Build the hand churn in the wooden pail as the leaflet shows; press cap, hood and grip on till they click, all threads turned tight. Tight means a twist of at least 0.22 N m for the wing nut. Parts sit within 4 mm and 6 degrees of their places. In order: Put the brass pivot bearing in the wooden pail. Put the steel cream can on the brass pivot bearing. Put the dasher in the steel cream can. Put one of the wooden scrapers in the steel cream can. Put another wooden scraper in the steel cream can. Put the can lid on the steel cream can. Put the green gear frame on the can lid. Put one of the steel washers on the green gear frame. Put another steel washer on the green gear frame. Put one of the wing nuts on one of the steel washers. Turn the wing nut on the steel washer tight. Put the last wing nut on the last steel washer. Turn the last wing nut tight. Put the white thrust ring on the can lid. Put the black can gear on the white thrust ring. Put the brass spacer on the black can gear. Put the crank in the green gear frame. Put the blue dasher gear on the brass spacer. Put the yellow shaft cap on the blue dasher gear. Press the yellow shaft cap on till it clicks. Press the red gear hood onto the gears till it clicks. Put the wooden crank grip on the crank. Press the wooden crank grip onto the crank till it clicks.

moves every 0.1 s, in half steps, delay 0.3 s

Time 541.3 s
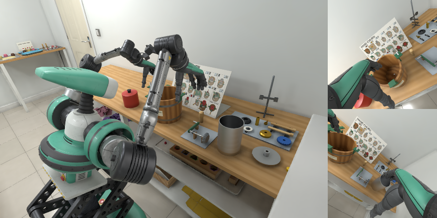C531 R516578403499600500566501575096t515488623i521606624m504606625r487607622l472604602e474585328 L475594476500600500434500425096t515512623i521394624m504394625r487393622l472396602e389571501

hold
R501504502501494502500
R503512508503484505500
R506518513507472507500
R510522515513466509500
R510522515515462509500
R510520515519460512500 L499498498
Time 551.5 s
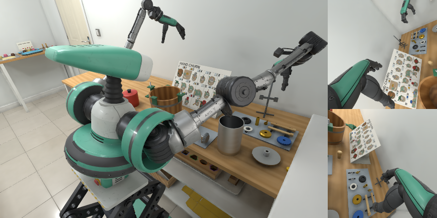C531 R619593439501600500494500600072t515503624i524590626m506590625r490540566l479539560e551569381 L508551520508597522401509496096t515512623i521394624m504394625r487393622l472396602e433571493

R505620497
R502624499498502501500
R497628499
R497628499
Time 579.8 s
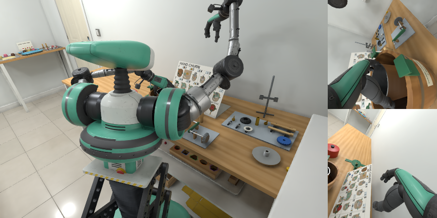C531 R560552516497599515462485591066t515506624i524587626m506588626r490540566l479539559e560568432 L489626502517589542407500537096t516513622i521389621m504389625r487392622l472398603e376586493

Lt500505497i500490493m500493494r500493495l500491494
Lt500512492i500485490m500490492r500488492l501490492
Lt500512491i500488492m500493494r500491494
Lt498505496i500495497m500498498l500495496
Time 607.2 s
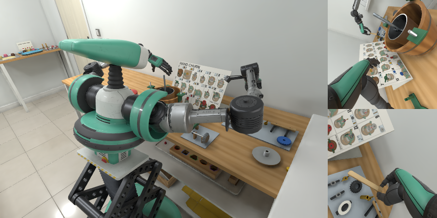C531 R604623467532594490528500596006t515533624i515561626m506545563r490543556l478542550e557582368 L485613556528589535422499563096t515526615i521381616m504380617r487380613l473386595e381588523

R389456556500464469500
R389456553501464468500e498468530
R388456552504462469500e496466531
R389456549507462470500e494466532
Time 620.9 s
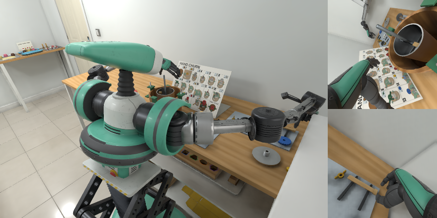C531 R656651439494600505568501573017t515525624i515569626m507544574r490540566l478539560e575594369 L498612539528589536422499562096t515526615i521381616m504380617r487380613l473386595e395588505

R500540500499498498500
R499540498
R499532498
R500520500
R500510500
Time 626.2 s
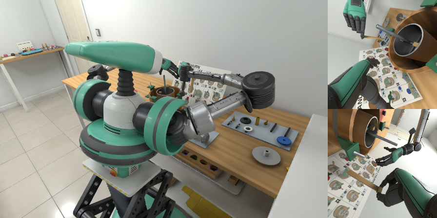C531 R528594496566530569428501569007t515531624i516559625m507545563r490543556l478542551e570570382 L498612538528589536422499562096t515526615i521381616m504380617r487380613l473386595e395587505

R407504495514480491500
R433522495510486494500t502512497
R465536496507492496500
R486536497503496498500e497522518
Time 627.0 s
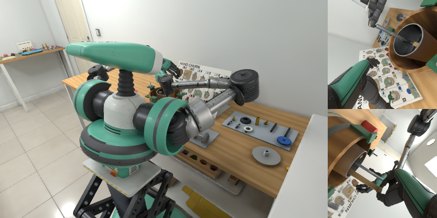C531 R497596496549508587413500549006t516531624i516559625m507545563r490543556l478542551e566573400 L498612539528589535422499562096t515526615i521381616m504380617r487380613l473386595e395587505

hold
hold
R502500499
hold
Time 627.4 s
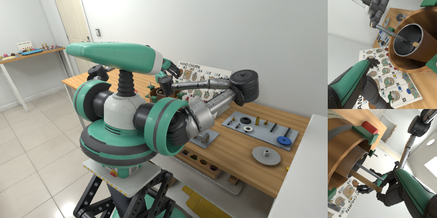C531 R497596496549508587413500549006t516531624i516559625m507545563r490543556l478542551e566574400 L498612539528589536422499562096t515526615i521381616m504380617r487380613l473386595e395588505

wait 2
R499510498501500497500
R497518499501500494500
R497522499
R500520500
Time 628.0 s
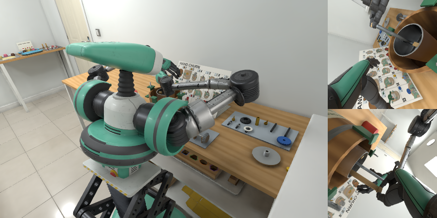C531 R497596496549508587413500549006t516531624i516559625m507545563r490543556l478542551e566574400 L498612539528589536422499562096t515526615i521381616m504380617r487380613l473386595e395588505

R500518500
R500516500
hold
hold
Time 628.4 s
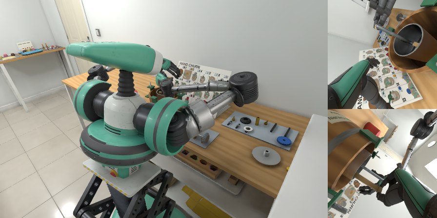C531 R497600496549507587413502549006t516531624i516559625m507545563r490543556l478542551e566576401 L498612539528589535422499562096t515526615i521381616m504380617r487380613l473386595e395588505

hold
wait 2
R499514498
R499530498e500516507
R499544498e501524509
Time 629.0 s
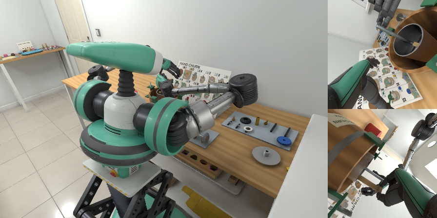C531 R497602496549507587413502549006t516531624i516559625m507545563r490543556l478542551e566578402 L498612539528589535422499562096t515526615i521381616m504380617r487380613l473386595e395588505

R500544500e499526510
R500544500e502526506
R500538500
R499522498
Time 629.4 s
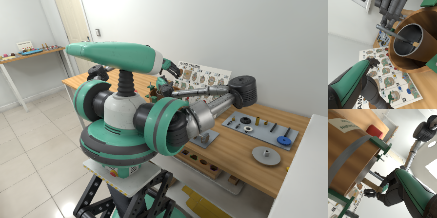C531 R497606496549507587413502549006t516531624i516559625m507545563r490543556l478542551e566580403 L498612539528589535422499562096t515526615i521381616m504380617r487380613l473386595e395587505

R499510498
hold
hold
hold
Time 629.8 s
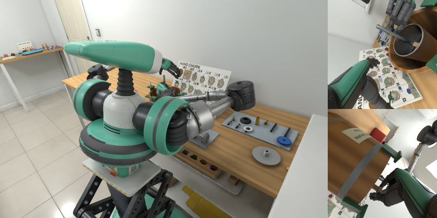C531 R497615496549507587413502549006t516531624i516559625m507545563r490543556l478542551e566585404 L498612538528589535422499562096t515526615i521381616m504380617r487380613l473386595e394587504

hold
R499498498
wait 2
R500498500
hold
Rt501509498i501492498
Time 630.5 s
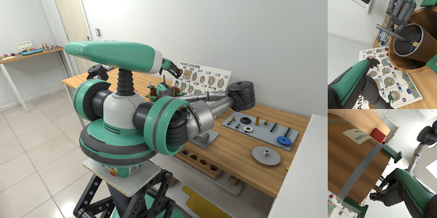C531 R497615496549507587413502549006t516531624i516559625m507545563r490543556l478542551e566585404 L498612539528589535422499562096t515526615i521381616m504380617r487380613l473386595e394587504

Rt500503499i500497499
Rt500499500i500501500
Rt500498500
Rt500498500i500502500
Rt500498500i500502500
Rt500497500i499504500
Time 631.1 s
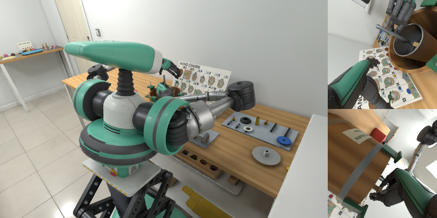C531 R497615496549507587413502549008t515530624i516560626m507545563r490543556l478542551e566585404 L498612539528589535422499562096t515526615i521381616m504380617r487380613l473386595e394587504

Rt500498500i499504500m500500502r500499502l500499501
Rt500499500i500504500m500498507r500498506l501498505
Ri500502500m499499505r500499505l500499504
R498500497m499499507r500499503l501498504
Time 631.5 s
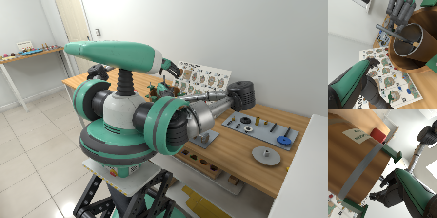C531 R497615496549507587413502549012t515527624i516563626m507545563r490543556l478542551e566585404 L498612539528589535422499562096t515526615i521381616m504380617r487380613l473386595e394587504

R488498481m499500505r500500502l501498503
R479494463m500500505r500500502l501499503
R474480459r500500502
R475462468m500500502r500500502e494474506
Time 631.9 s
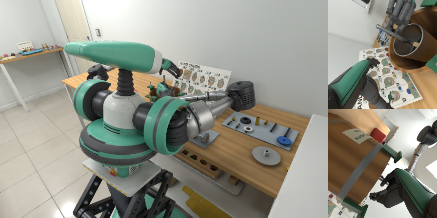C531 R497615496549507587413502549014t515526624i515567626m506544569r490541561l478540555e566585404 L498612539528589535422499562096t515526615i521381616m504380617r487380613l473386595e394587504

R480430487r500500502l500500501e492452503
R487402499r500500502l500500501e492436491
R494378506l500500501e493428478
R502372506r500499501e492422465
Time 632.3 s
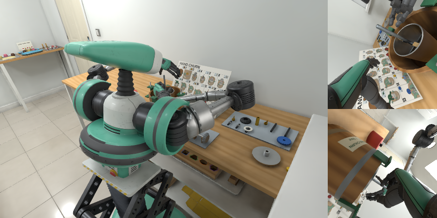C531 R493612490549507587413502549014t515526624i515567626m506543573r490541563l479539558e566583404 L498612538528589535422499562096t515526615i521381616m504380617r487380613l473386595e395587505

R508376505r500499501
R512384500
R510416496
R508442497
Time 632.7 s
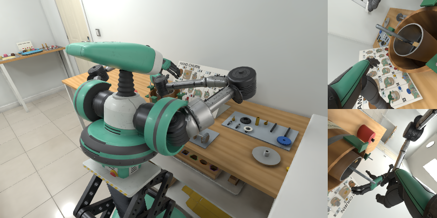C531 R491589490549507587413503549014t515526624i515567626m506543574r490541565l478539559e564570401 L498612539528589535422499562096t515526615i521381616m504380617r487380613l473386595e395588505

R504470500
hold
hold
hold
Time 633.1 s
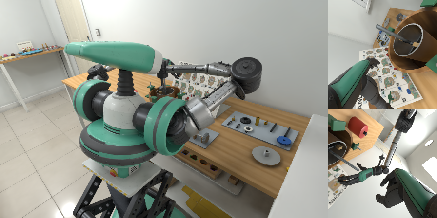C531 R493571490549507587413503549014t515526624i515567626m506543574r490540566l478539559e563561394 L498612538528589535422499562096t515526615i521381616m504380617r487380613l473386595e394587505

hold
hold
R500502500
hold
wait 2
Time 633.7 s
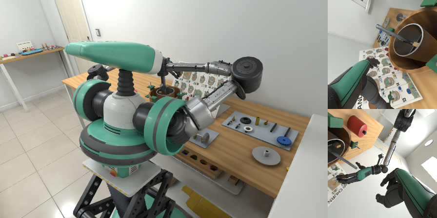C531 R493569490549507587413502549014t515526624i515567626m506543574r490540566l478539559e564561393 L498612539528589535422499562096t515526615i521381616m504380617r487380613l473386595e395587505

Rt500499500i500502500m500500501
Rt500491502i501512502m499501512
Rt500478502i501523502m499510532
Rt500468499i504530499m498538546
Rt500471497i507525497m501559537
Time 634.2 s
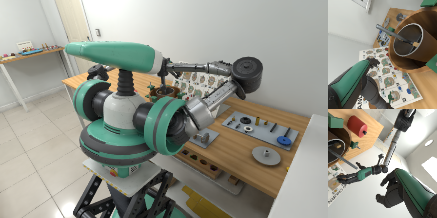C531 R493570490549507587413502549014t515526624i515567626m506543574r490540566l478539559e564561393 L498612539528589535422499562096t515526615i521381616m504380617r487380613l473386595e394587505

Ri507516497m501546517
Rm502529502
Rm501511499
R500500500
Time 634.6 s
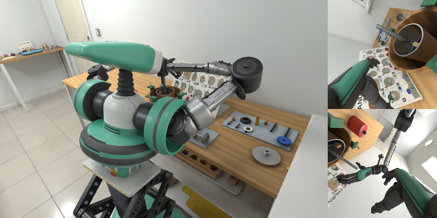C531 R493570490549507587413502549089t515492624i521602625m505589626r490540566l478539559e564561393 L498612539528589535422499562096t515526615i521381616m504380617r487380613l473386595e394587505

hold
B501504498
B503516490
B507532480
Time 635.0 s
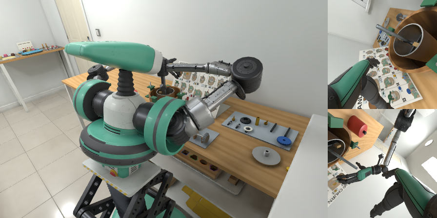C531 R493570490549507587413502549096t515488623i524605625m506606625r490540566l478539559e564561393 L498612539528589535422499562096t515526615i521381616m504380617r487380613l473386595e394587505

B510546471
B512553467
B512554467
B511547471
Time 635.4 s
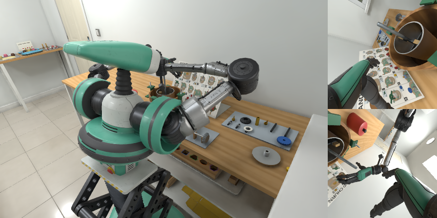C531 R492570493552507585415502552096t515488623i524605625m506606625r490540566l478539559e560561395 L499612541529589535424499565096t515526615i521381616m504380617r487380613l473386595e394587510

B508534478
B504516488
hold
hold
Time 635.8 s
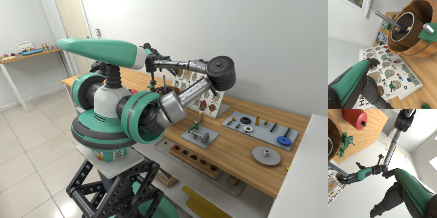C531 R486570506560507580420503560096t515488623i524605625m506606625r490540566l478539559e546561401 L497612554532589532430500572096t515526615i521381616m504380617r487380613l473386595e390587530

hold
hold
hold
hold
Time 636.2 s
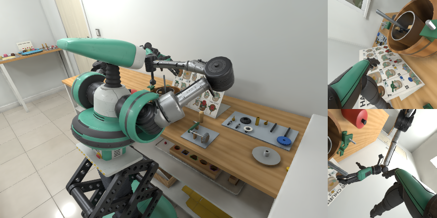C531 R487570506561507579421502561096t515488623i524605625m506606625r490540566l478539559e543561401 L498612553532589532431499572096t515526615i521381616m504380617r487380613l473386595e391587535

hold
hold
hold
hold
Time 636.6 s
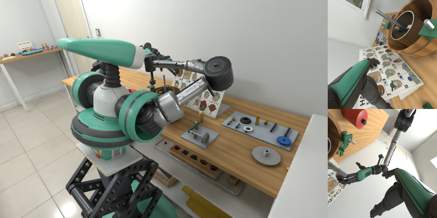C531 R486570507561507579420502560096t515488623i524605625m506606625r490540566l478539559e543561402 L498612554532589531431500572096t515526615i521381616m504380617r487380613l473386595e391587534

Re503510505
Re513538518
Re518560529
Re517572534 Le500500500
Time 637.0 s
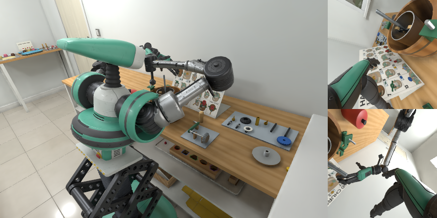C531 R487570507561507579420502561096t515488623i524605625m506606625r490540566l478539559e543561401 L498612554532589531431500572096t515526615i521381616m504380617r487380613l473386595e391587534

R500502500e510576539
Re506578539
Re502578537
Re496580538
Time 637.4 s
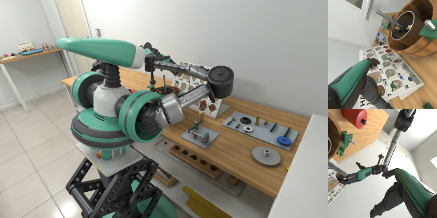C531 R487570506560507579420502560096t515488623i524605625m506606625r490540566l478539559e546571406 L498612554532589531431499572096t515526615i521381616m504380617r487380613l473386595e391587534

Re490582540
Re483584541
Re476584541
R498502501499500498500e469584541
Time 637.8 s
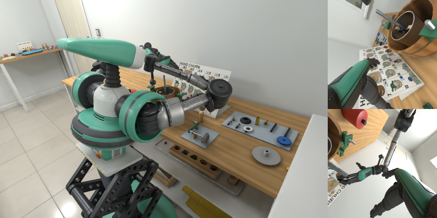C531 R487570506560507579420502560096t515488623i524605625m506606625r490540566l478539559e547587414 L498612554532589531431499572096t515526615i521381616m504380617r487380613l473386595e391587534

Re466574536
R500500500
hold
hold
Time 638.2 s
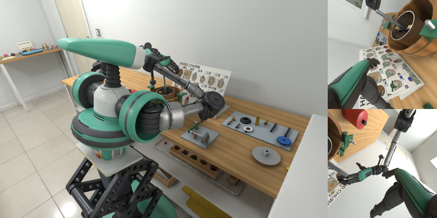C531 R487570507560507580420502560096t515488623i524605625m506606625r490540566l478539559e542604422 L498612554532589531431499572096t515526615i521381616m504380617r487380613l473386595e391587535

hold
R517504489499506503500t500509501i500494501m500495500
R539510480497510507500t500514501i500489501m500489500
R566520470490518511500t500514501i500489500m500488500
R585528463485524514500t500512500m500488500
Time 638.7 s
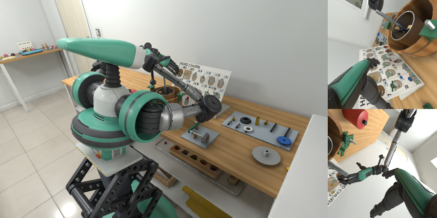C531 R487570507560507579420503560096t515488623i524605625m506606625r490540566l478539559e540609424 L498612554532589531431499572096t515526615i521381616m504380617r487380613l473386595e391587534

R595534456481532519500t500512500i500493499m500488500
R599536451481536522500t500513500i500489500m500488500
R600536449479540527500t500512500i500488500m500488500
R599536447479542530500i500488500m500488500
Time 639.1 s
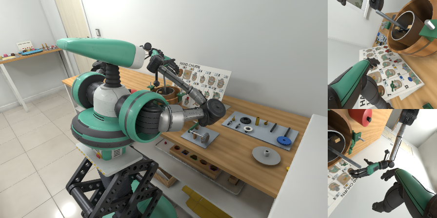C531 R499574501568515572427501569074t515504625i524592626m506593625r490540566l478539559e543611417 L498612554532589531431500572096t515526615i521381616m504380617r487380613l473386595e391587534

R595536445481544533500t500502500i500495500m500495500
R592536444484546534500t500502500i500495500m500496500
R587534443486548537500t500505499m500497499
R582532443487546536500t502522495i499488498m500488497r500500498l500501498e507500462
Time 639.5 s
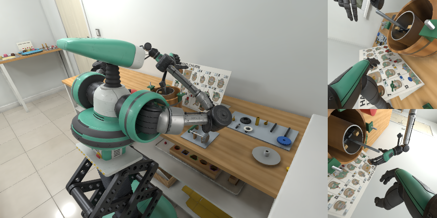C531 R520582490579537548448501585045t515518625i524578626m506578625r490540566l478539559e546613407 L498612554532589531431500572096t515526615i521381616m504380617r487380613l473386595e391587534

R578532444492546536500t500504499i500497499m500498499r500501500l501500500e514480439
R578534444495546536500t499494501i500502500m500503501r500500501e519462417
R576532440498546539500r500500501l500500501e512466414
R575534439501544539500t500493501e502488425
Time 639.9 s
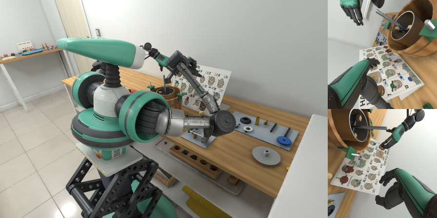C531 R538591478577561518477501597030t516526623i523571625m506571624r490540566l478539559e548614399 L498612554532589531431500572096t515526615i521381616m504380617r487380613l473386595e391587534

R572534438505544537500
R571538436507544538500
R572536434509546537500
R571538432512546535500
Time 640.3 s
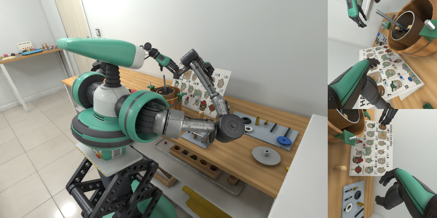C531 R551597466563578496504501600037t515522624i523573625m506573625r490540566l479539559e550608382 L498612554532589531431500572096t515526615i521381616m504380617r487380613l473386595e391587534

R568540428514544534500
R567542427519544533500e469496413
R566542425521544529500e464510424
R565544423523542528500e461534442
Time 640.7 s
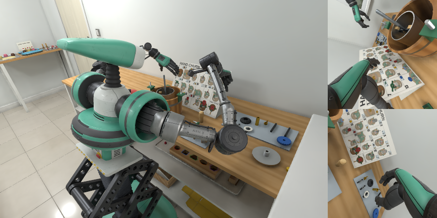C531 R566607451533593485539501592038t515520624i523573625m506574625r490540566l478539559e547610368 L498612554532589531431500572096t515526615i521381616m504380617r487380613l473386595e391587534

R565548419524542527500e458564463
R566554413526544526500
R566560406527544523500
R566564402527542521500
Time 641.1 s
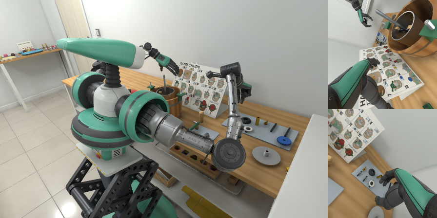C531 R579616436508599493565501576039t515520624i523573625m506574625r490540566l478539559e540612352 L498612554532589531431500572096t515526615i521381616m504380617r487380613l473386595e391587534

R563570401527540516500
R559574406525536513500
R549578420521530511500
R537580434517524508500
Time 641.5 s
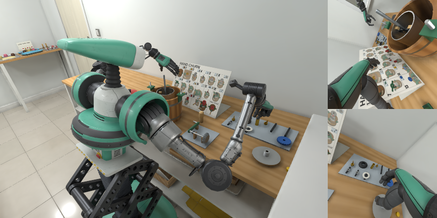C531 R592627419491599513585501553039t515520624i523573625m506574625r490540566l478539559e530630350 L498612554532589531431500572096t515526615i521381616m504380617r487380613l473386595e391587535

R520570461512516504500
R508554483506508501500
R501530497
hold
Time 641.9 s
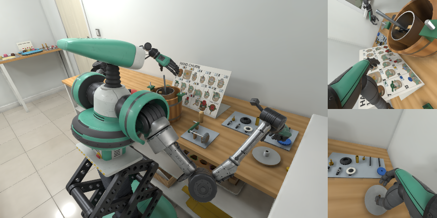C531 R602642402488594531594501533039t515520624i523573625m506574625r490540566l478539559e520641350 L498612554532589531431500572096t515526615i521381616m504380617r487380613l473386595e391587535

hold
hold
hold
hold
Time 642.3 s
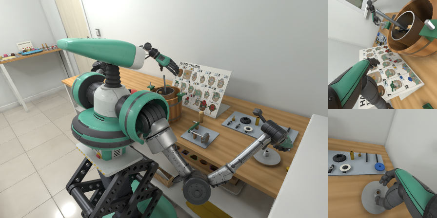C531 R603650400488593534595501530039t515520624i523573625m506574625r490540566l478539559e516645351 L498612554532589531431499572096t515526615i521381616m504380617r487380613l473386595e391587535

hold
R500498500
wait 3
R498514501500502500500
R498528501
R500540500
R503540501502500499500i500501500
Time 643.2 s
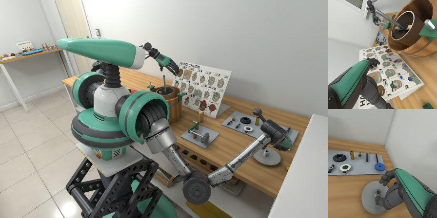C531 R603650400488593534595501530039t515520624i523573625m506574625r490540566l478539559e516645351 L498612554532589531431499572096t515526615i521381616m504380617r487380613l473386595e391587535

R500534500t500501500i500499500m500499500
R500524500i500499500
hold
hold
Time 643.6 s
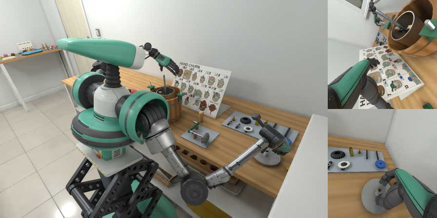C531 R603656400489593534596501529039t515520624i523573625m506574625r490540566l478539559e514647352 L498612554532589531431499572096t515526615i521381616m504380617r487380613l473386595e391587535

hold
Rt500504500i500496500m500495500
hold
Rt500504500i500496500m500495500
Rt500504500i500496500m500495500
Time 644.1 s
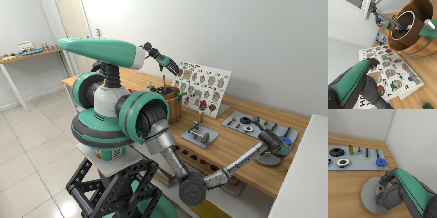C531 R603660401489593534596500529037t515521624i523573625m506573625r490540566l478539559e512648352 L498612554532589531431499572096t515526615i521381616m504380617r487380613l473386595e391587535

Ri500496500m500495500
Rt500503500i500496500m500495500
Rt500504500i500496500m500495500
Ri500496500m500495500
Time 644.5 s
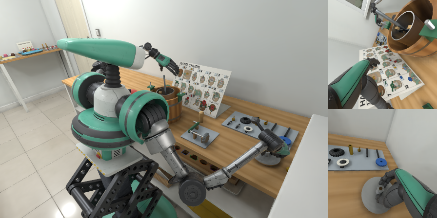C531 R603660401489593534596501529028t515525624i523568625m506567625r490540566l478539559e512648352 L498612554532589531431499572096t515526615i521381616m504380617r487380613l473386595e391587535

Rt499499500i500495500m500500499
Rt500505499i500498500m500498499
Rt501514496i499496498m500494497r500500497l501500498
Rt501517495i499495497m500493497
Rt501515496r500500497l501501497
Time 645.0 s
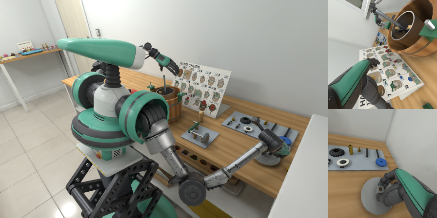C531 R603659401489593534596500529020t515527625i524562626m506562625r490540566l478539559e512648352 L498612554532589531431499572096t515526615i521381616m504380617r487380613l473386595e391587535

Ri499493498m499492497r500500497
Rr500500497l500500498
Rr500500497l500500498
hold
R500488500r500500497l500501498
